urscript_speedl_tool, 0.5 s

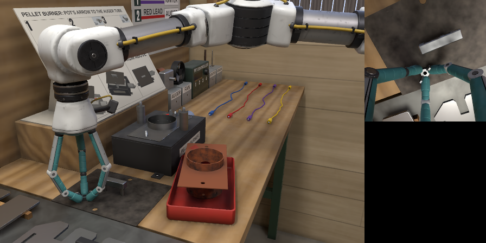R -198 364 570, 0 100 0, 23 0 -97, 10, tips 0 -12 198, 10 6 198, -10 6 198. Base. Camera 1236, 0 34 94, 100 0 0

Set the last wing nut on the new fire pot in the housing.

speedl(in_tool([-0.001, 0.000, -0.027, 0.00, 0.00, 0.00]), a=5)
rq_move(255)
set_thumb([0.000, 0.005, -0.002])
set_index([-0.007, -0.005, -0.003])
set_middle([0.006, -0.003, -0.003])
set_base([0.000, 0.000, 0.000])
